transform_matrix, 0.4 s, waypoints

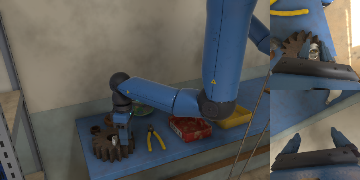R 615 -216 271, 42 0 -91, 24 96 11, 94. L 347 395 83, 0 0 -100, -82 57 0, 31. Base. Camera -359 586 595, 87 -30 -40, -35 -93 -7
right matrix: -0.875 0.239 0.422 0.615 0.264 0.965 0.002 -0.216 -0.406 0.113 -0.907 0.271; gripper: 0.094
left matrix: -0.570 -0.822 -0.005 0.347 -0.822 0.570 -0.002 0.395 0.004 0.003 -1.000 0.083; gripper: 0.031
base: 0.000 0.000 0.000

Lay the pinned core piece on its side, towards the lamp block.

right matrix: -0.875 0.238 0.422 0.615 0.264 0.965 0.002 -0.216 -0.406 0.113 -0.907 0.271
left matrix: -0.794 -0.607 0.034 0.360 -0.600 0.792 0.110 0.383 -0.093 0.067 -0.993 0.087; gripper: 0.029
